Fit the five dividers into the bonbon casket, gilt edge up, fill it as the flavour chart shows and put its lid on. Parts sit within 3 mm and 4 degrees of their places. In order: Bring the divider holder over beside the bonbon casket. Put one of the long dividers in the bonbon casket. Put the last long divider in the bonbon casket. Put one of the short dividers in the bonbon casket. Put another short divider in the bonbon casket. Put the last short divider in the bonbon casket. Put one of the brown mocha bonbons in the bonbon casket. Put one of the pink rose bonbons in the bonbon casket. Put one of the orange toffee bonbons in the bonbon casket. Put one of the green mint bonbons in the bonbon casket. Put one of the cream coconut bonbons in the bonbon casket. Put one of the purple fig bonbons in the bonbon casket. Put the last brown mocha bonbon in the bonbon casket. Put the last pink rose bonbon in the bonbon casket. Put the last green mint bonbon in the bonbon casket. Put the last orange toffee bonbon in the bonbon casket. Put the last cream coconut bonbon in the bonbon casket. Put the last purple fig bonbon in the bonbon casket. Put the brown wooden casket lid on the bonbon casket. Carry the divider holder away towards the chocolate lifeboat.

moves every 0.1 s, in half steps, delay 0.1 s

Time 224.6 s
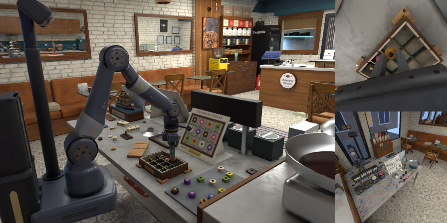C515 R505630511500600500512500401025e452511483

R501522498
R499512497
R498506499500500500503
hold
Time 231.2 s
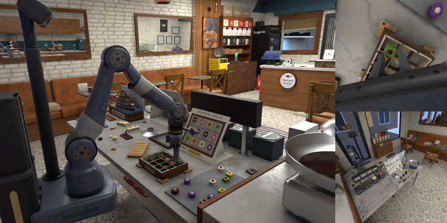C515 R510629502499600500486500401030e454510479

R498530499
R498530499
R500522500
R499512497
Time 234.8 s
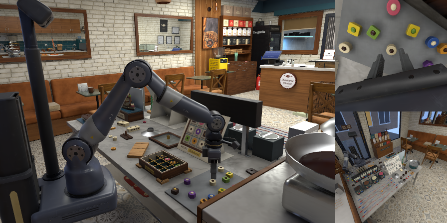C515 R546631468500600500486500401036e476523466

R498530499
R498526499
R498516499
hold
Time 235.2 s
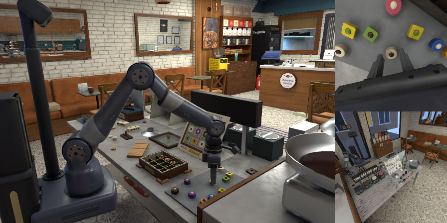C515 R546637468500600500486500401036e479526466

hold
R498498499500500500497
R498498499500500500496
hold
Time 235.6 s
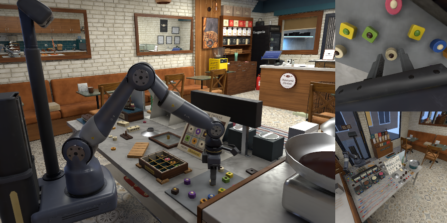C515 R546638468500600500486500401034e479526466

R500498500500500500497
hold
R498500499500500500497
hold
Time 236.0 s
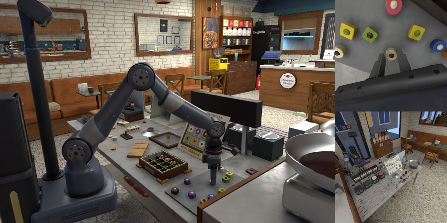C515 R546638468500600500486500401029e479526466

hold
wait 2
R498486499
R497470501
R487450510500502500500
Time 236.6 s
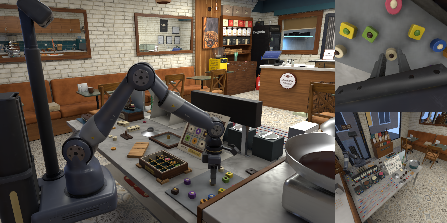C515 R546637468500600500486500401027e478526466

R474438522500504500500
R449444540500506500500
R429462558500508500500
R418478568500510500500
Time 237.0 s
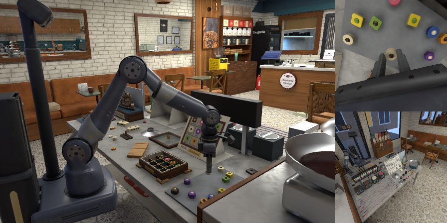C515 R540626473500600500483500401027e470519468

R420492569500510500500
R418498570500510500500
R418500568500508500500
R418500568502508501500
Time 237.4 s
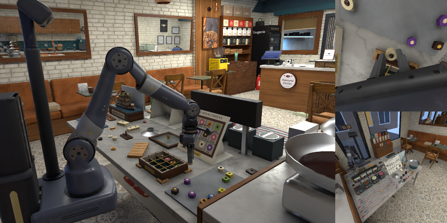C515 R522623488500600499476499403027e457511473

R418498568501510503500
R418498570501510503500
R418500570502510501500
R420504569502510501500
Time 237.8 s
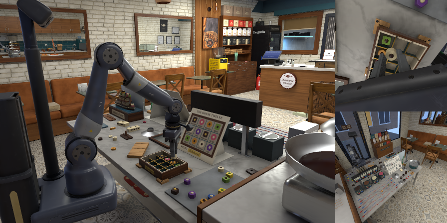C515 R504623504500600499469499405027e447507477

R424506566500508500500
R432512557500508500500
R445518545502508501500
R467520528
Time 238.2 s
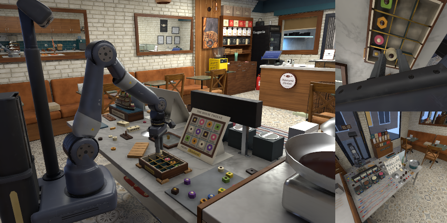C515 R488624518500600499463499407027e439506481

R484522513501502503500
R496514505
R499506502
hold
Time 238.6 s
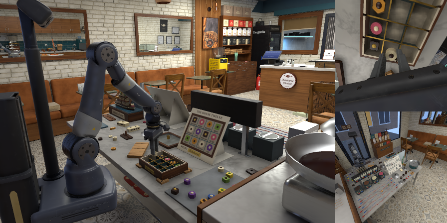C515 R483629522499600499461499408027e440507485

R501500498
hold
hold
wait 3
R501500498
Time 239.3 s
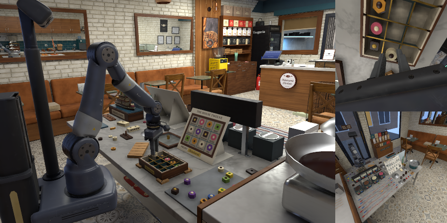C515 R483629522499600500461499408027e441507485

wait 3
R499514497
R499528497
R501528498
R500520500501500498500
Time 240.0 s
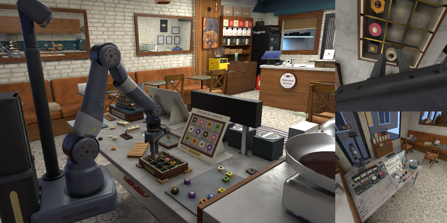C515 R483633522499600500461499408027e443508486

R498514499
R499506497500500500503
hold
hold
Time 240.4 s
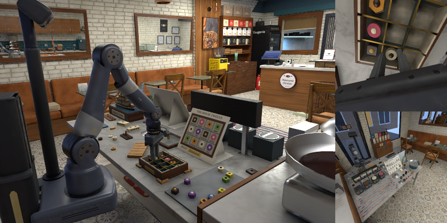C515 R483635522500600500461500408030e444509488

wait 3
R501496498
R501492498
R501484498
R500474496500500500504
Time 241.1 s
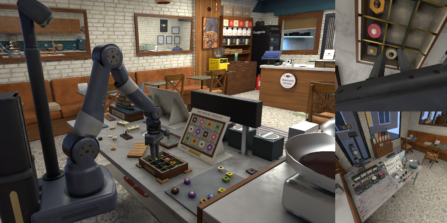C515 R484635522500600500461500408030e444509488

R507468483500498500500
R516468466500496500500
R531476439500494500500
R542484418500492500500
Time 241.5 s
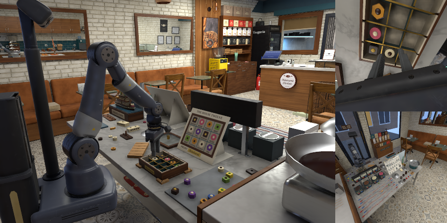C515 R485629518500600500462500407034e441506483

R548492407500490500500
R550496402500490500500
R550498402498490499500
R550500404498490499500
